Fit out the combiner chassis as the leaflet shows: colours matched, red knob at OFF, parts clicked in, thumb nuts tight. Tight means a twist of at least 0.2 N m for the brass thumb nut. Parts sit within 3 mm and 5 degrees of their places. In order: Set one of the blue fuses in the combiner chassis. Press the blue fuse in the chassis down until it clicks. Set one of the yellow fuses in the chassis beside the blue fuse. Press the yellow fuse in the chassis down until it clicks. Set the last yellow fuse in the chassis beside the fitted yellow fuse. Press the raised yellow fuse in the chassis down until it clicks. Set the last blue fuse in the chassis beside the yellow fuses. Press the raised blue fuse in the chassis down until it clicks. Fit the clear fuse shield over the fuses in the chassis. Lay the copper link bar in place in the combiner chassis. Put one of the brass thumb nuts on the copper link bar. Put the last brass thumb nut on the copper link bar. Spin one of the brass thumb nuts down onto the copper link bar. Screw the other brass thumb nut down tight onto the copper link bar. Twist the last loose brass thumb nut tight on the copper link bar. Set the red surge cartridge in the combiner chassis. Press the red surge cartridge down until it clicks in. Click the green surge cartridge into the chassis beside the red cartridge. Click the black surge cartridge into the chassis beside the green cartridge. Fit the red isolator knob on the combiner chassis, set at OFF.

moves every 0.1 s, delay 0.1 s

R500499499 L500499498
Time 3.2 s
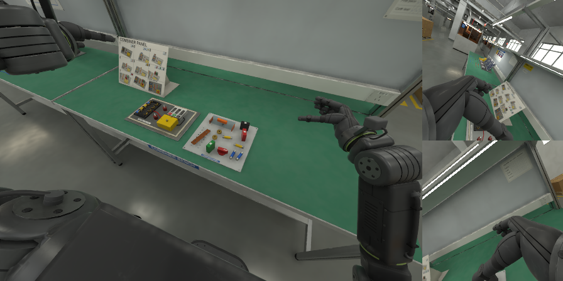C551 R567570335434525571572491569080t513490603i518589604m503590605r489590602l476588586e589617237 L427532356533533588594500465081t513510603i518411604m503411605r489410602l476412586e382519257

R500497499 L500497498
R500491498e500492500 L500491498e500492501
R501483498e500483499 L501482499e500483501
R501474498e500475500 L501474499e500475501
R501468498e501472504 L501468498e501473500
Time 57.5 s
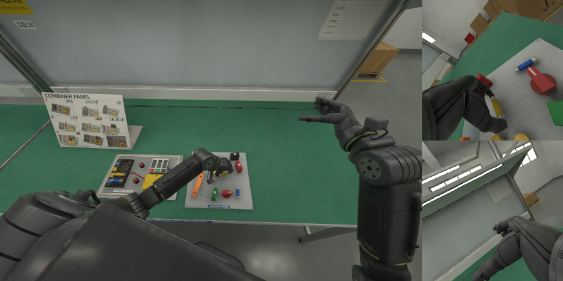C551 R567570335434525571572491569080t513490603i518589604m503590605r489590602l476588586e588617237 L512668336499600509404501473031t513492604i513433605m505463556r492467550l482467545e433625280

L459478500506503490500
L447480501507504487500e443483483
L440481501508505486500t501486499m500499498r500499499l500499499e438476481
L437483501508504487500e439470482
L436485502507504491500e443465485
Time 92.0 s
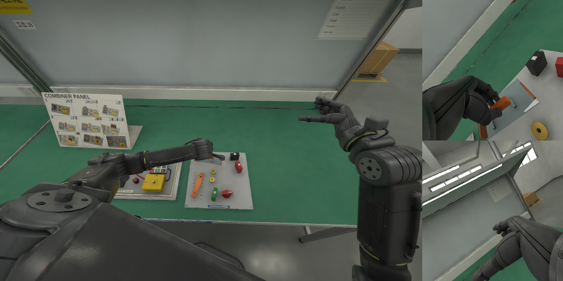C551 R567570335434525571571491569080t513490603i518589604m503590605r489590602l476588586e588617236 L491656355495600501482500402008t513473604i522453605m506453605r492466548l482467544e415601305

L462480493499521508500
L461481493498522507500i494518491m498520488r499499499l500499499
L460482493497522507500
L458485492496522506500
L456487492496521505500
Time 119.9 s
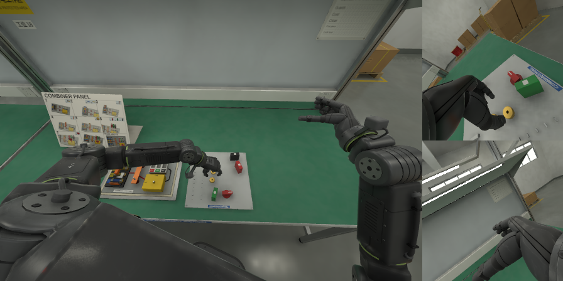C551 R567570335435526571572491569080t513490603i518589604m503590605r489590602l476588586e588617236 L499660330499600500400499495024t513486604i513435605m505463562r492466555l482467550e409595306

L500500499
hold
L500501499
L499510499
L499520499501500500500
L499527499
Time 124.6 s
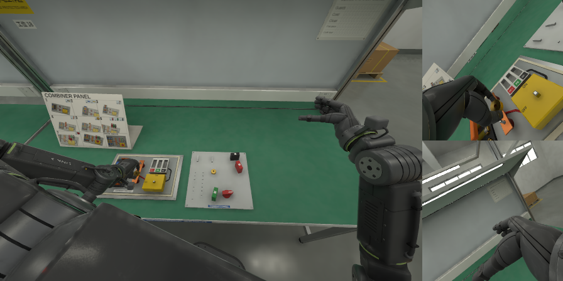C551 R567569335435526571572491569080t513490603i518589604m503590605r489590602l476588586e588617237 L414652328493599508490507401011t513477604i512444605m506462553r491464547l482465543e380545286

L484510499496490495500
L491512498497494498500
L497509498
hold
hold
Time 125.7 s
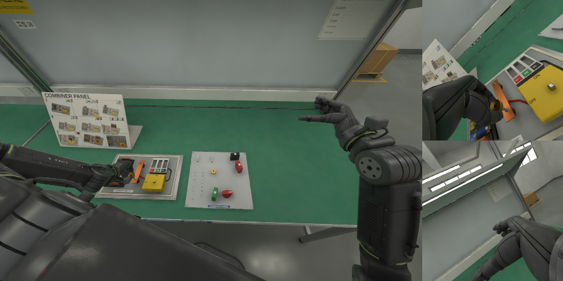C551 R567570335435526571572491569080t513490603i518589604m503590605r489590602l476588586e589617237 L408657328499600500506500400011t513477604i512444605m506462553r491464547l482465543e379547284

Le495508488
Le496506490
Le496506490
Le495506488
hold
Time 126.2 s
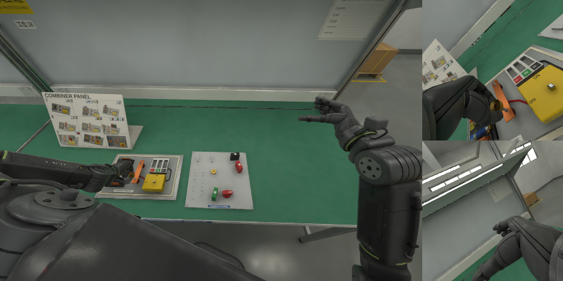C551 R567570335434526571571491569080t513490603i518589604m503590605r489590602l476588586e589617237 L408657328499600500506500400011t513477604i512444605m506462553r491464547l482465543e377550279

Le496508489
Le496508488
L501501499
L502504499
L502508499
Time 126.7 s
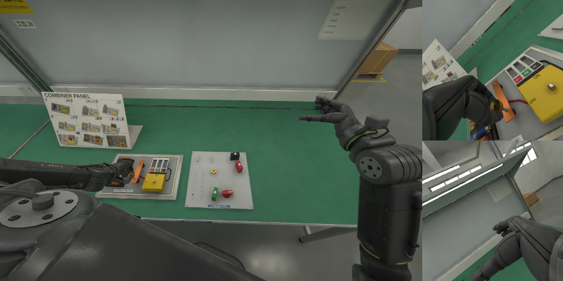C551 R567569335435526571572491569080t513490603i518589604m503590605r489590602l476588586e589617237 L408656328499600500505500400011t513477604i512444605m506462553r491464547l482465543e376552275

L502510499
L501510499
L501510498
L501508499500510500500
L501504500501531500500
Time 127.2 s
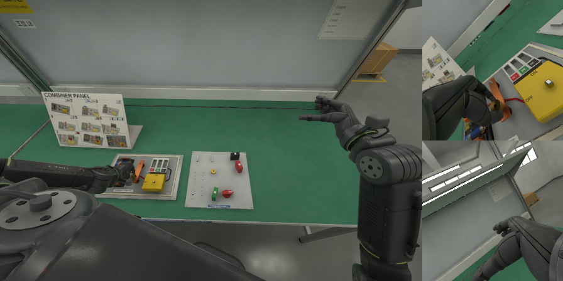C551 R567569335435526571572491569080t513490603i518589604m503590605r489590602l476588586e589617237 L408661328499600500505500400011t513477604i512444605m506462553r491464547l482465543e377555279

L501501499500545500500
Re500500499 L500500498500542501500e497501488
L500500498499532501500
L500499499500524501500
L499499498499522501500
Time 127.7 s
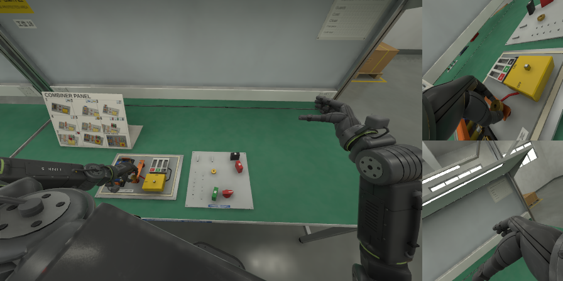C551 R567569335435526571571491569080t513490603i518589604m503590605r489590602l476588586e589617237 L408662328499600501453500412012t513478605i513445605m506462553r491464547l482465543e376556274

L500500498499522500500e497521478
L500501497499527500500e499518488
L501500498499539500500
L501499499500546499500t498489497r500499500
L501499500500536499500
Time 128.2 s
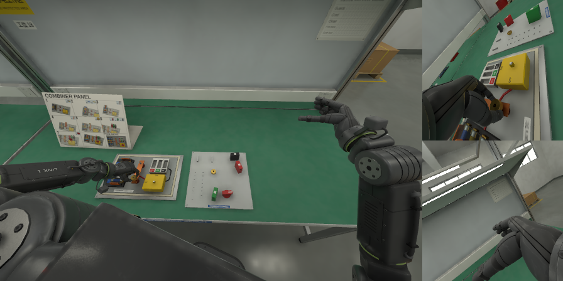C551 R567570335435526571571491569080t513490603i518589604m503590605r489590602l476588586e588617237 L408663328498600500420498441011t513476604i512443605m506462553r491464547l482465543e375562272

hold
L501499499
hold
hold
Lt500492498i501508498
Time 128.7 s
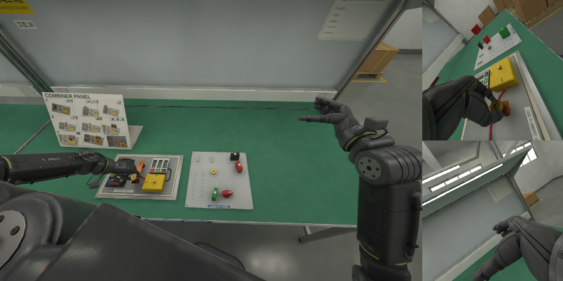C551 R567570335435526571572491569080t513490603i518589604m503590605r489590602l476588586e588617237 L408663328499600500408499461011t512477604i512444605m506462553r491464547l482465543e376562275

L501499499t500498500i500502500e500497502
Lt500501500i500499500e501498504
L501497499t500501500i500499500
L501491499t500502500i500498500
L502484499501500500500t500499500i500501500e497493493
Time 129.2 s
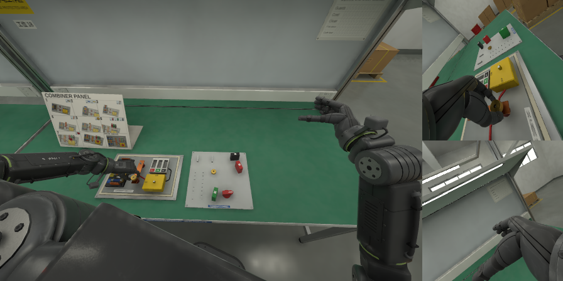C551 R567570335435526571572491569080t513490603i518589604m503590605r489590602l476588586e589617237 L408662328499600500408499461014t513479605i512442605m506462553r491464547l482465543e376561275

L509480499504499501500t500502500i500497500e496489490
L519481500508498501500t500507500i500494500m500501503r500502502l500501503e497489492
L531485501513497502500t500507500m500500505r500501503
L540488502516496503500m500500505r500502505l501502505
L543491503516496503500m500500505r500500504l500500503
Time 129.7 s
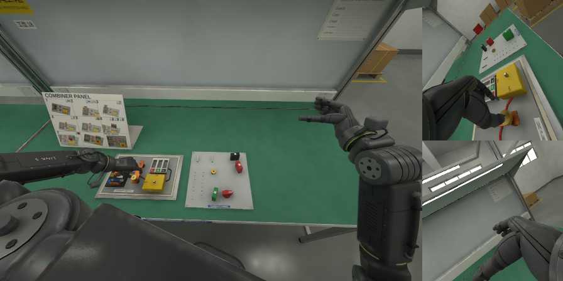C551 R567570335435526571572491569080t513490603i518589604m503590605r489590602l476588586e589617237 L415655329497599511409501459023t512485605i512437605m506463557r492465549l481466545e375556272

L543492504514495502500m500501504r500500502l500500501
L543493504512495500500m500501503r500500502l500500501
L550495504510493499500m500500502
L557496505507490499500r500500502l500500501
L561497506503488499500l500500501
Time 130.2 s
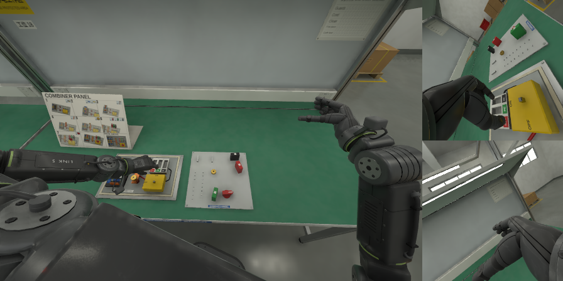C551 R567570335435526571572491569080t513490603i518589604m503590605r489590602l476588586e588617237 L433652332493596528412508453024t512486605i512436605m506464562r492466553l482466548e377555280

L562498507499486499500r500500501
L563499507497486499500
L563499507495485498500r500501501
L563500508494485497500
L562500508493485496500
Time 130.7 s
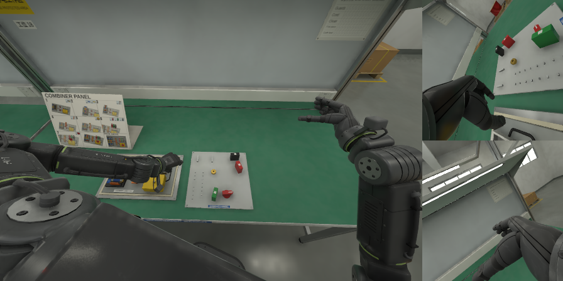C551 R567570335435526571572491569080t513490603i518589604m503590605r489590602l476588586e588617237 L460652335489596526424509436024t512486605i512436605m506463562r492466555l481466549e386569295

L561502508492484495500l501501501
L560503508491484493500e548530533
L557505508491484492500
L552506508491485492500
L543508506492487493500
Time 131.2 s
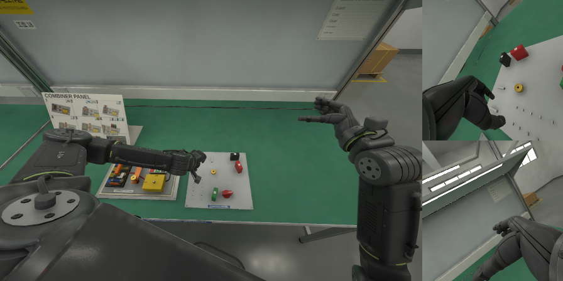C551 R567570335435526571572491569080t513490603i518589604m503590605r489590602l476588586e588617236 L489654339494599509444504417024t512486605i512436605m506463562r492467556l482467550e409586312

L534510505493490494500
L521513502496494496500
L510515501
L502511500
L500506499
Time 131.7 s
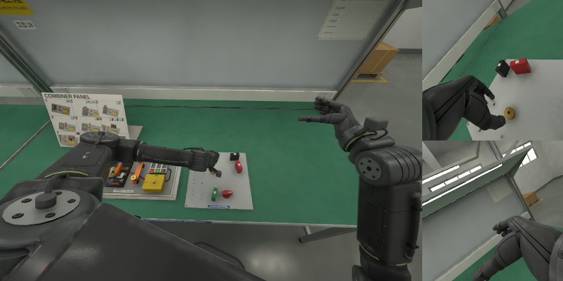C551 R567570335435526571572491569080t513490603i518589604m503590605r489590602l476588586e588617236 L500660341500600500455500411024t512486605i512436605m506463562r492467556l482467550e418592314

L499501499500500500500
hold
hold
L500511499
L499522499e507508499
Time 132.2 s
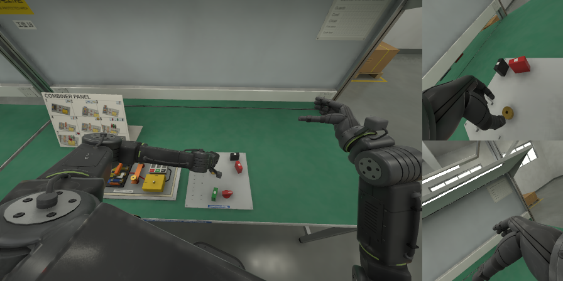C551 R567570335435526571572491569080t513490603i518589604m503590605r489590602l476588586e588617236 L500661341500600500455500411024t512486605i512436605m506463562r492467556l482467550e418592314

L499529498
L499526499t500497500i500503500
L499519499t500494500i500506500
L500510499
L500503499t500495500i500506500
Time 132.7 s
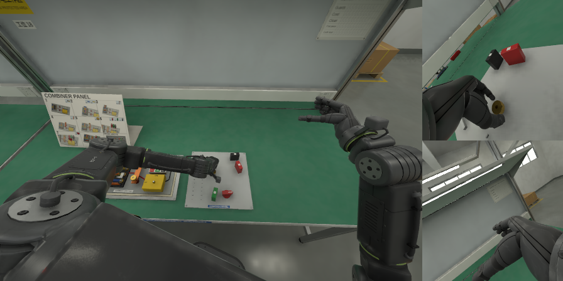C551 R567570335435526571572491569080t513490603i518589604m503590605r489590602l476588586e588617236 L500671341500600500455500411017t513482605i512441605m506463562r492467556l482467550e420596313

Lt500495500i500506500
Lt500495500i500506500
Lt500498499i500503499
Lt500494498i501507498m500500499r500499499l500500499
Lt501489497i502511497m500500497r500500497l500500498
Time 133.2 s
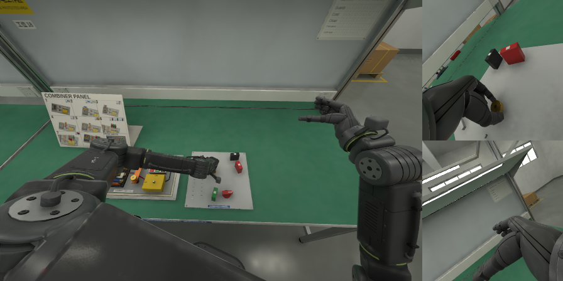C551 R567570335435526571572491569080t513490603i518589604m503590605r489590602l476588586e588617237 L500672341500600500455500411014t512480605i512444606m506463562r492467556l482467550e420596313

Lt501487497i502512497
Lt501487497i502512496m500500497l501500498
Lm500500497r500500498l501499498
L499495499r500500498
L499486499m500500497r500500498l500500498
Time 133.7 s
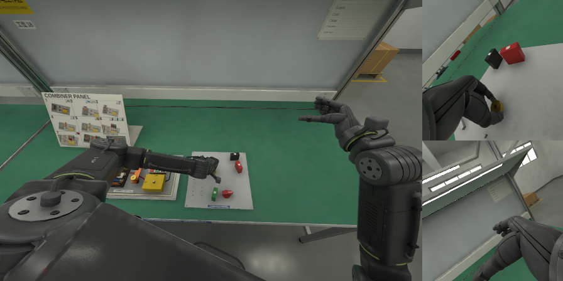C551 R567570335435526571572491569080t513490603i518589604m503590605r489590602l476588586e588617236 L500671341500600500455500411012t513479604i513445605m506463557r492467552l483466546e420596312

L493478499503499499500
L483474500507498498500m500500498r500500498l500500498
L471474500513497496500m500500498r500500498
L460475500517497495500e461485483
L451476500519496494500e456481478
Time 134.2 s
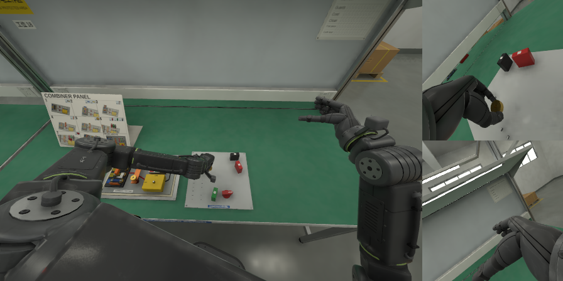C551 R567570335434525571571491569080t513490603i518589604m503590605r489590602l476588586e588617236 L492661342504599513458514410012t513479604i513445605m506463554r492467549l482467544e410592309

L443477501517495495500m500499499r500499499l500499499
L439480502514493496500
L436483503509491498500
L435486504504490500500
L434489506499489501500r500499499l500499499
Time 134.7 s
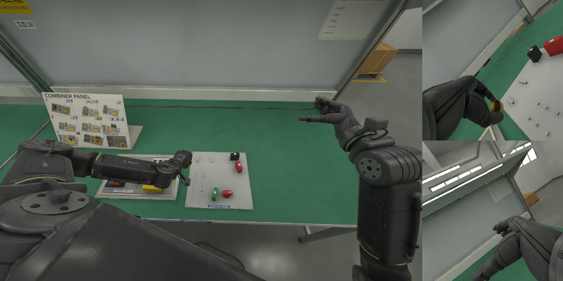C551 R567570335434526571571491569080t513490603i518589604m503590605r489590602l476588586e588617237 L468653344507595531467532411013t513479604i513445605m506462553r492466548l482466543e394582300

L434491506495488502500
L433493506493487502500
L433495505491487502500
L433497506490487501500t502487497r499499499
L434499506488486500500
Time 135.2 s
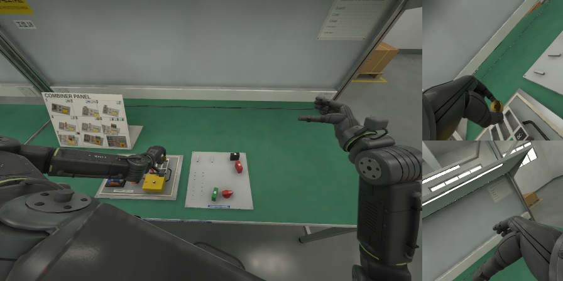C551 R567570335434526571571491569080t513490603i518589604m503590605r489590602l476588586e588617237 L436650347499598522485521403013t513479604i513445605m506462553r492465547l482465542e382563289

L435502506487486499500
L441505506487487498500
L450507505488489498500
L464509504491492498500
L479512501494495499500
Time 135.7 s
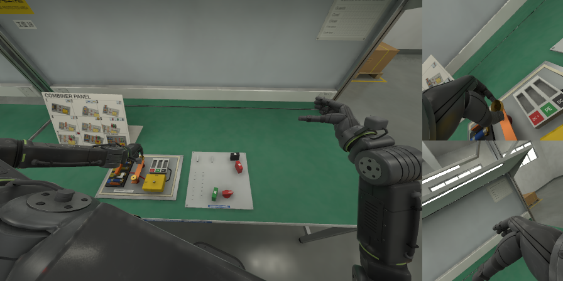C551 R567570335435526571572491569080t513490603i518589604m503590605r489590602l476588586e589617237 L411653349500600503504503400012t514478605i513445605m506462553r491464547l482465542e379555285

L490511500
L497507499
hold
hold
hold
L501503499500499501500t500487497
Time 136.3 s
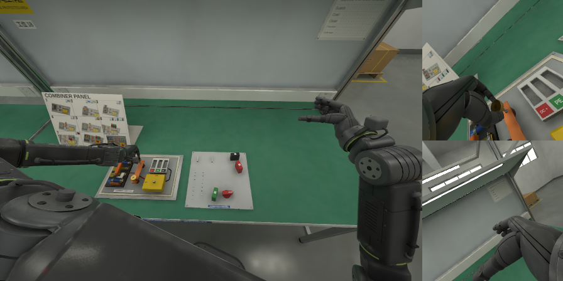C551 R567570335435526571572491569080t513490603i518589604m503590605r489590602l476588586e589617237 L409656349500600500506500400012t514478605i513445605m506462553r491464547l482465542e380556285

L502507499
L501510499
L501511499
L501511498
L501510498501504500500
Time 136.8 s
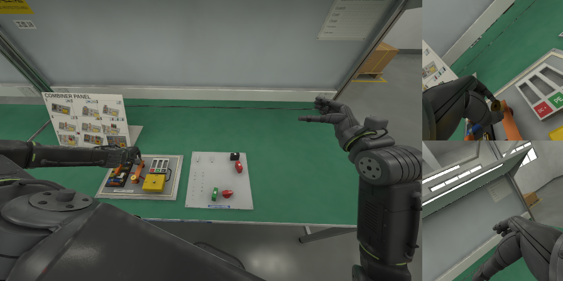C551 R567570335435526571572491569080t513490603i518589604m503590605r489590602l476588586e589617237 L409661349499600500506500400012t513478605i513445605m506462553r491464547l482465542e380560287

L501506498500523501500
L501502499500542501500
L500499499500544500500
L500500498500533500500
L500499499500523500500
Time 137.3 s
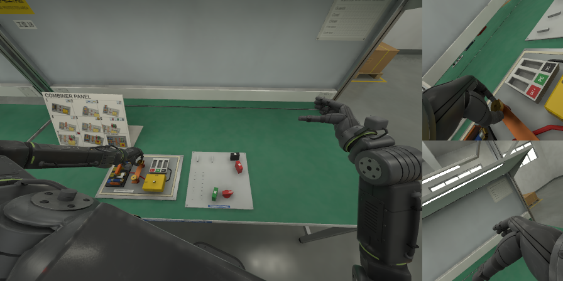C551 R567570335435526571572491569080t513490603i518589604m503590605r489590602l476588586e589617237 L409662349499600501461500408012t514478605i513445605m506462553r491464547l482465542e380560287

L500499499500519500500
L500499499500518500500
L500499499499518500500t499488497i502512497
L500499499499518500500
L501499499499528500500
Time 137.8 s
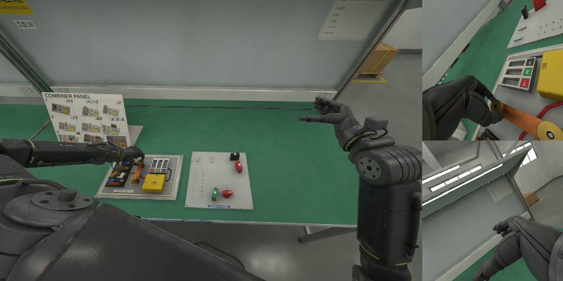C551 R567570335435526571572491569080t513490603i518589604m503590605r489590602l476588586e589617237 L409662349499600500436500423012t514478605i513445605m506462553r491464547l482465542e381561288

L501500499500544501500
L500500498500544501500
L500499498500528500500
hold
L500499499500503500500
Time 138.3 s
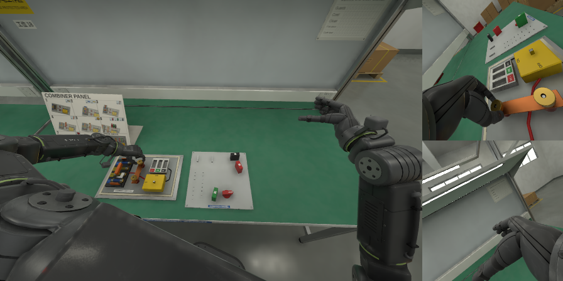C551 R567570335435526571572491569080t513490603i518589604m503590605r489590602l476588586e588617236 L409662349499600501408499460012t514478605i513445605m506462553r491464547l482465542e383565290

Lt498488496
hold
Lt498489497
Lt500495499i501506499
Lt501500500i499500500
L500498499t500501500i500499500
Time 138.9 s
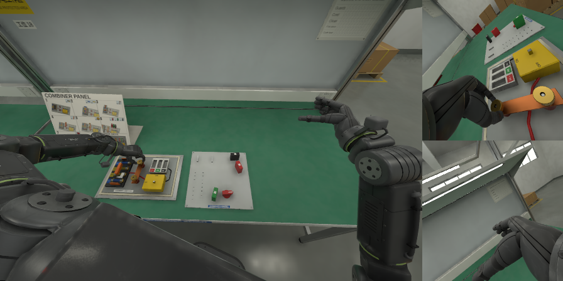C551 R567570335435526571572491569080t513490603i518589604m503590605r489590602l476588586e588617237 L409662349499600501408499461013t514478604i512444606m506462553r491464547l482465542e383566291

Lt500502500i500499500
L501494499t500502500i501498500
L501488499t500503500i500497500
L501481499t499505500i500494499m500501504r500500501l500501501
L500478498m500500505r500502505l500502504
L501482498i500497500m500500505r500501504l501503504
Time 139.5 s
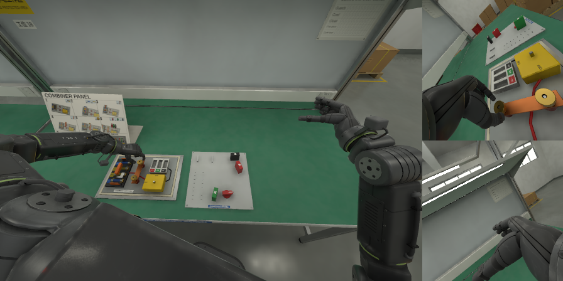C551 R567570335435526571572491569080t513490603i518589604m503590605r489590602l476588586e589617236 L409658349499600501408499461020t513483604i513438605m506463555r491465547l482465543e382562289

Lm499500505r500501506l501501505
hold
L500499499m500501503r500500504
Lm500500501r500500502l500500502
Lm500500501
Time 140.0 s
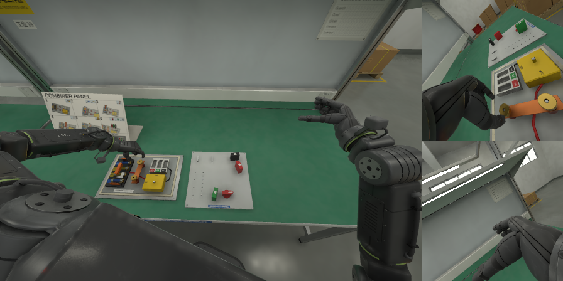C551 R567570335435526571572491569080t513490603i518589604m503590605r489590602l476588586e589617237 L409655349499600501408499461023t513485604i513436606m505463561r491466555l482467549e381560288

Lt505497501i500496500m500500502
Lt526484498i500485499m499499515r500502505l500500501
Lt541466487i504464492m498472540r499492530l499499516
Lt538452472i507456483m498428534r495456545l493479535
Lt513447463i507465481m499413505r494419524l485442528
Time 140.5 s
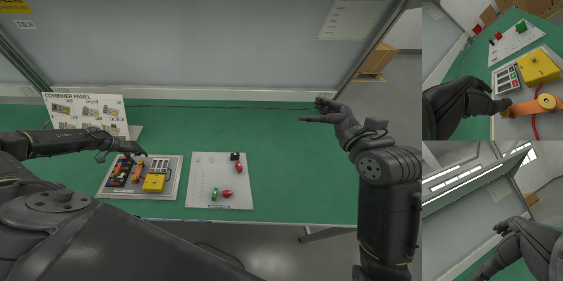C551 R567570335435526571572491569080t513490603i518589604m503590605r489590602l476588586e589617237 L409655349499600501408499461024t555455593i516401599m503435604r490457588l482465569e381560288

Lt493459469i506480485m500437483r495422495l486436506
Lt490478483i503493494m501481489r499463487l490457489
Lt495493495i500502503m501499499r500491494l498485490
Lt498507506i495521516m500522513r500506504l499496497
Lt493519511i492548522m499559510r502540512l502517510
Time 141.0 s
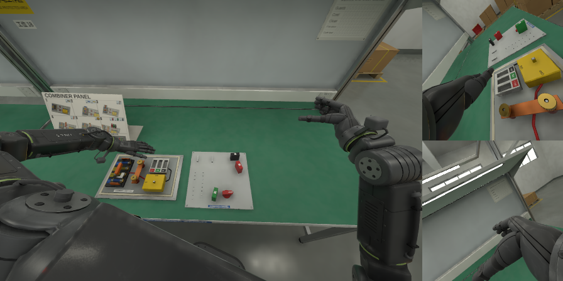C551 R567570335435526571572491569080t513490603i518589604m503590605r489590602l476588586e589617237 L409655349499600501408499461019t551417566i520389591m504382595r486386590l467402576e381560288

Lt483530509i494561516m501580481r505574493l509552506
Lt473536499i498550505m502560460r505569462l514563481
Lt476530494i501529498m502525463l511543467
Lt486518495i500511498r501508476l507513472
Lt494507498i500504499r501501494l503501489
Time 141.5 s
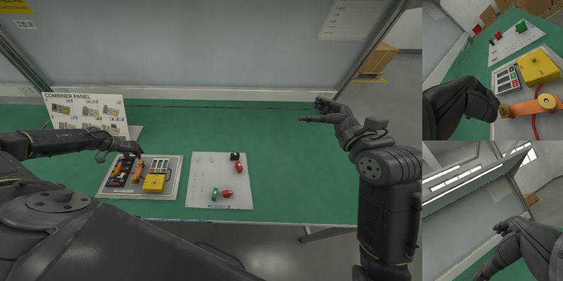C551 R567570335435526571572491569080t513490603i518589604m503590605r489590602l476588586e589617237 L409655349499600501408499461000t521460569i514454606m505463564r491467560l481467556e381560288

Lt497503499i501505499r501500496l501500495
L501494499t497502499l500500497
L501486499
L501483499t499501499l500500499
hold
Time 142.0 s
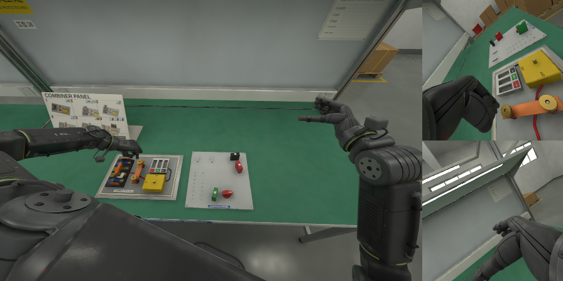C551 R567570335435526571572491569080t513490603i518589604m503590605r489590602l476588586e589617236 L409651349499600501408499461000t517463568i515460605m505463563r492467556l481467551e381558287

L500495498
hold
hold
hold
L502499500
L508497505503499498500
